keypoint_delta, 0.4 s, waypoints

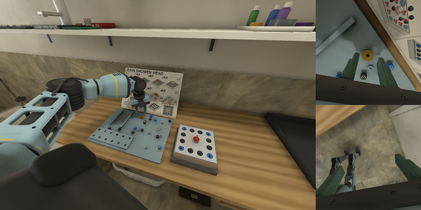R 447 201 -102, 0 100 0, 85 0 -53, 110. L -108 466 554, 0 100 0, 93 0 37, 39. Base. Head 32 36. Camera 517, 0 59 81, 100 0 0

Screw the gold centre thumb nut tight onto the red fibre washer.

R500500500 L500520497502500492497500509
